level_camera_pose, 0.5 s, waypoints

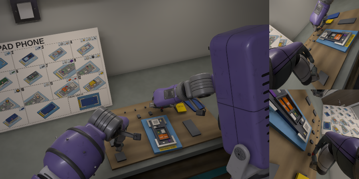R 103 739 806, -4 84 54, -100 -1 -6, 0, tips 17 35 106, 19 55 108, 6 44 68, -10 41 60. L -39 717 607, 0 100 0, -16 0 -99, 6, tips 17 -32 107, 18 -62 108, 6 -44 74, -10 -40 66. Base. Camera 761, 0 63 78, 100 0 0
R526685452496584554400499494000t500500500i500500500m500500500r500500500 L490679402500600500484500401006t500500500i500500500m500500500r500500500 B500500500

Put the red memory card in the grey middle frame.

R525680449495584554400499492000t500502499i500498499 Li499500501
